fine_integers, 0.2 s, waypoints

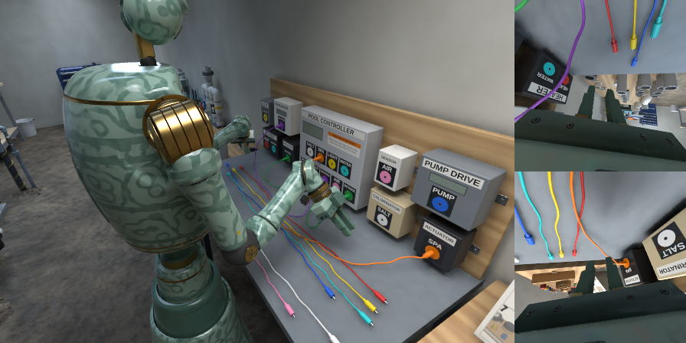R 457 -299 112, 34 -61 -72, 88 47 2, 21. L 434 380 146, 29 64 -71, -90 44 3, 20. Base. Camera -37 -734 655, 38 79 -48, 89 -46 -6
45704,-29923,11199,12548,20754,-4836,2094,43350,38009,14586,-12803,20662,5618,2034,0,0,0

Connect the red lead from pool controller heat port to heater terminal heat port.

44842,-35202,10072,14387,19772,-5731,2094,43116,38746,12431,-14522,19768,6319,2034,19,5,0
